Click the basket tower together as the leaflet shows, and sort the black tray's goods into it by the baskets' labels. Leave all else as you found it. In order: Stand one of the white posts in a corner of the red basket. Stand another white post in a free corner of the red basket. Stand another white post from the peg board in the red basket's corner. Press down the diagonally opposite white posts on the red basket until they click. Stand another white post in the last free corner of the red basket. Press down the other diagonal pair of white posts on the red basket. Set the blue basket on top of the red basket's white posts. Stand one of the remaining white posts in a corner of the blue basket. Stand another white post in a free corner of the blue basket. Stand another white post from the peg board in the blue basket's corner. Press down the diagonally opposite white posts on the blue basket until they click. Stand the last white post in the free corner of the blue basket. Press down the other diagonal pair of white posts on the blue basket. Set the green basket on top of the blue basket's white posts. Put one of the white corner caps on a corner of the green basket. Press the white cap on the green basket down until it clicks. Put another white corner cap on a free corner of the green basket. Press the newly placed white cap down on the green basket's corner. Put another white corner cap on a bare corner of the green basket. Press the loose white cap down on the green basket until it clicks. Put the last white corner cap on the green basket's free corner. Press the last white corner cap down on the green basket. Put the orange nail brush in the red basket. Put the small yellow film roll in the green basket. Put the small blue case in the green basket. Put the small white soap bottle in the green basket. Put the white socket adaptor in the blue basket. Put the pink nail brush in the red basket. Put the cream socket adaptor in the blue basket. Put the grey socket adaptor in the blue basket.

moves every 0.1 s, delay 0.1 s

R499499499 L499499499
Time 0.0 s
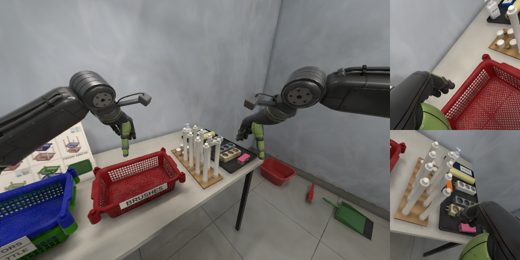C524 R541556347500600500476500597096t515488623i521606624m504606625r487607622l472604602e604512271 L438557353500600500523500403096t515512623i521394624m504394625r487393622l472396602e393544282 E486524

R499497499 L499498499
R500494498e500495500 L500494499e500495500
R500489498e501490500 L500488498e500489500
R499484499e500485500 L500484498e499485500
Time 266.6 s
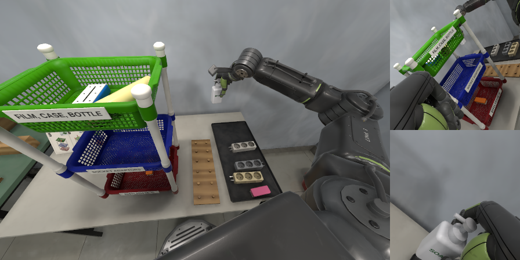C548 R525581388496598517478483596031t515522624i524568625m506568625r490542556l478542551e596556318 L380548234519595524441531425000t521456580i517452624m506456574r490460566l478461559e384562163 E478548

R480445476500488501500
R479446475500488500500
R478448475500488500500e482478511
R476449475499488500500e479474511
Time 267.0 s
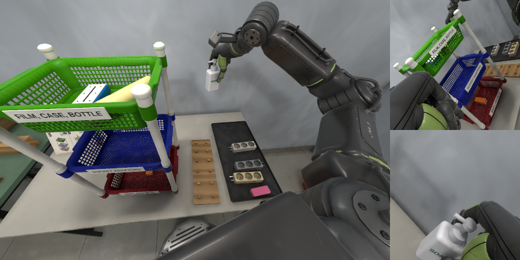C548 R515557377493598516461482590031t515522624i524568625m506568625r490542556l478542551e591549322 L380548234519595524441531425000t521456580i517452624m506456574r490460566l478461559e384562163 E478548

R474450474499488500500
R472451473500488500500
R470454471500488500500
R467458470500488500500
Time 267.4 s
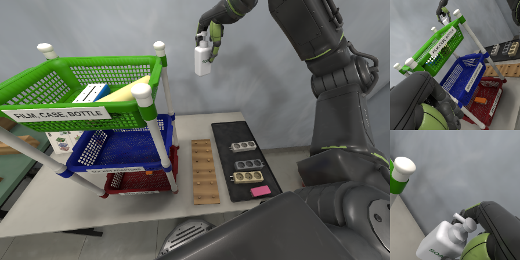C548 R503535366491599514445483582031t515522624i524568625m506568625r490542556l478542551e580538327 L380548234519595524441531425000t521456580i517452624m506456574r490460566l478461559e384562163 E478548

R463462469500488501500
R460467467500488501500
R458472466500488500500e465474500
R456477466500488500500
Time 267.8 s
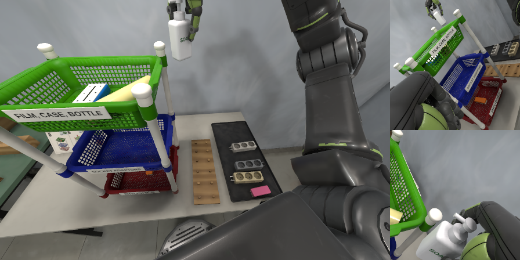C548 R486519352488599512431483570031t515522624i524568625m506568625r490542556l478542551e565527329 L380548234519595524441531425000t521456580i517452624m506456574r490460566l478461559e384562163 E478548

R454483465500488501500
R453490464500487501500
R452494465500487501500
R451497466500488501500
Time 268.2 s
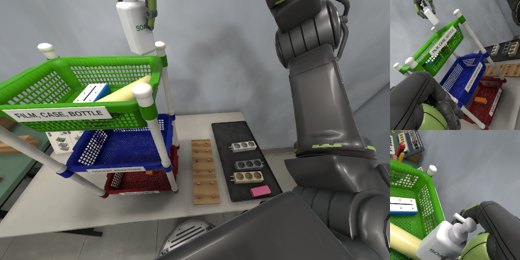C548 R465511337486599510418483555031t515522624i524568625m506568625r490542556l478542551e548518329 L380548234519595524441531425000t521456580i517452624m506456574r490460566l478461559e385562163 E478548

R450500466500488500500
R450503467500488500500e460494490
R450506469500488501500
R454507475500488501500
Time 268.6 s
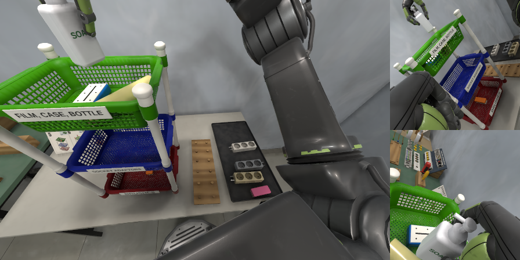C548 R442512322485599507409483539031t515522624i524568625m506568625r490542556l478542551e530515325 L381548234519595524441531425000t521456580i517452624m506456574r490460566l478461559e385562163 E478548

R459507483500489501500
R471505490500493501500
R489501496500497501500
hold
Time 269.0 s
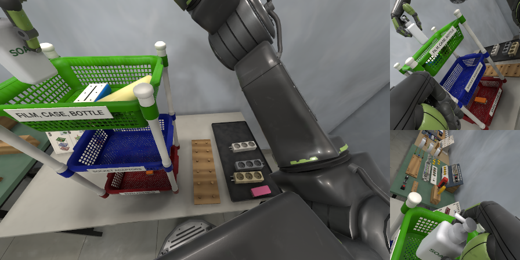C548 R424515314484599504405483525031t515522624i524568625m506568625r490542556l478542551e515516321 L381548234519595524441531425000t521456580i517452624m506456574r490460566l478461559e385562164 E478548

R504498500
hold
hold
R495512499500497500500
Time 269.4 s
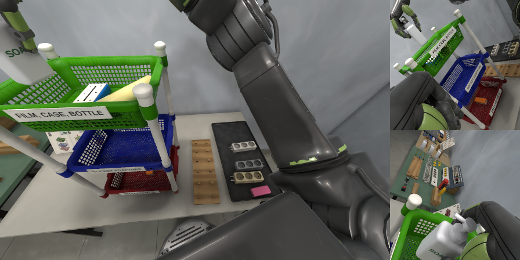C548 R423515314483598504405482524031t515522624i524568625m506568625r490542556l478542551e515516321 L381548235519595524441531425000t521456580i517452624m506456574r490460566l478461559e385562163 E478548

R490527500500495500500
R488536501500494500500
R489538502500494500500e496523509
R492537501499495500500e498522508
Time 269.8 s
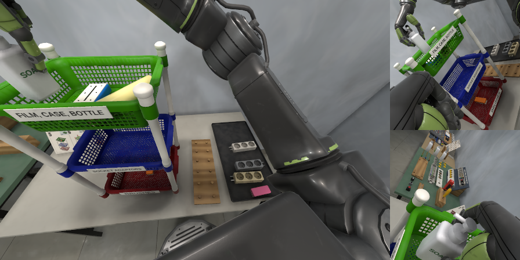C548 R419525314483598503403483518031t515522624i524568625m506568625r490542556l478542551e513523324 L381548234519595525441531425000t521456580i517452624m506456574r490460566l478461559e385562164 E478548

R496532500500496500500e500521507
R499525499500497500500e502518506
R501517499500497501500
R502509500
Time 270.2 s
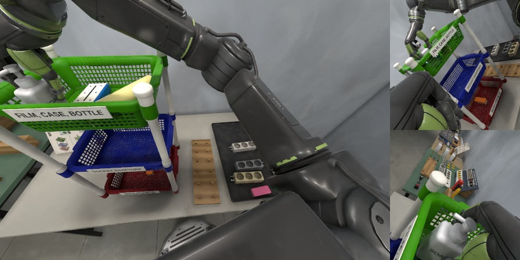C548 R416540314483599502402483512031t515522624i524568625m506568625r490542556l478542551e514532327 L381548234519595524441531425000t521456580i517452624m506456574r490460566l478461559e385562163 E478548

R502502500
hold
hold
Rt501508498i500496499m500497499r500501500
R502499499t501500500i500499500m500499500r500500499
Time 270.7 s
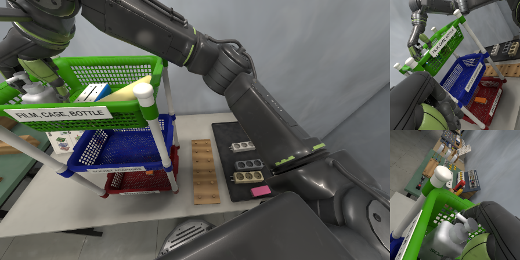C548 R416543315482598502402482510032t516522624i524568625m506568625r490542556l478542551e514534328 L381548234519595525441531425000t521456580i517452624m506456574r490460566l478461559e385562164 E478548

Rt500498500i500502500m500502500r500499500
R502498499t500496500i500504500m500504500r500499500
R502497499t500490500i500512500m500512500r500499502l500499501
R501493499500500500500t499480500i500523500m500523500r500499504l501497503
R501483499t499485500i500518500m500519500r500499507l501498505
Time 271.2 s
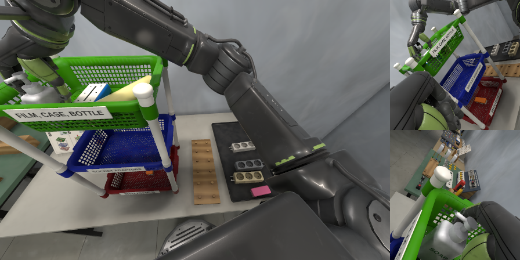C548 R416542315483598502402483510048t516514625i524577626m506577625r490541557l478541551e514534328 L381548234519595524441531425000t521456580i517452624m506456574r490460566l478461559e385562163 E478548

R502472499m500511500
R502459500l500500502
R503451501r500500502l500500503e496462482
R513453507r500500502e505464486
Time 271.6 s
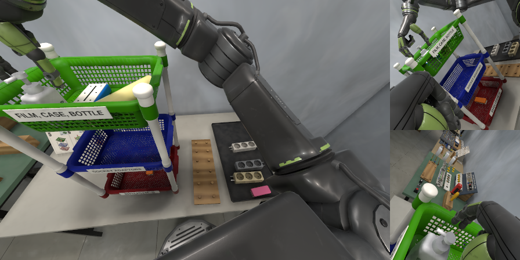C548 R416528315483598501402483510075t515502624i524591626m506592625r490540563l479539556e512527325 L381548234519595524441531425000t521456580i517452624m506456574r490460566l478461559e385562163 E478548

R525461516500501500500r500500502l500500503e512477494
R538481528500504500500r500500502
R547499537500507500500
R551508541500508500500
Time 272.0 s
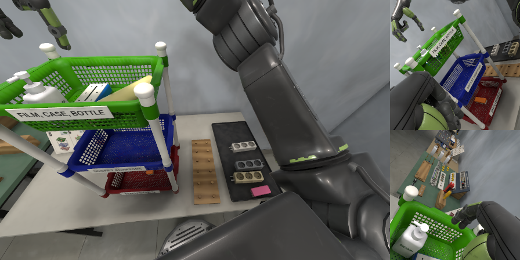C548 R428516324483598503403483514075t515502624i524592626m506592626r490540566l478539559e519517324 L381548235519595525441531425000t521456580i517452624m506456574r490460566l478461559e385562164 E478548

R551507541500508500500
R550506540500508500500
R549506539500508500500
R549507539500508500500
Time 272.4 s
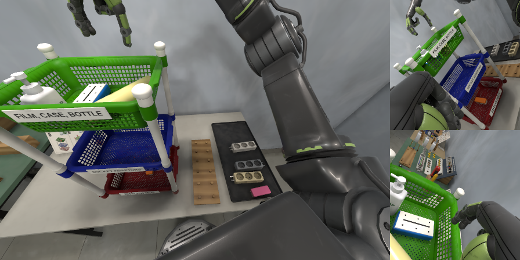C548 R450519342483598504405482526075t515502624i524592626m506592626r490540566l478539559e537524331 L381548234519595524441531425000t521456580i517452624m506456574r490460566l478461559e385562163 E478548

R550508540500508499500
R549510540500508499500
R549513540500508500500
R548516540500508500500
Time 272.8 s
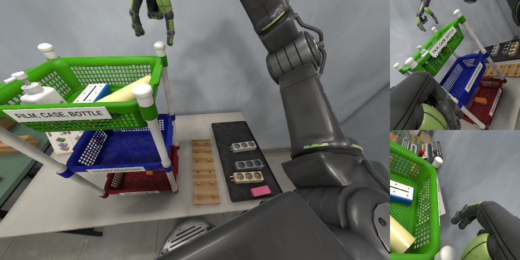C548 R471524360484598506409483538075t515502624i524592626m506592626r490540566l478539559e552530333 L380548234519595525441531425000t521456580i517452624m506456574r490460566l478461559e385562163 E478548

R547518539500508500500e531514497
R545523537500508500500e530515496
R543527536501508500500e529518495
R540534535501508500500
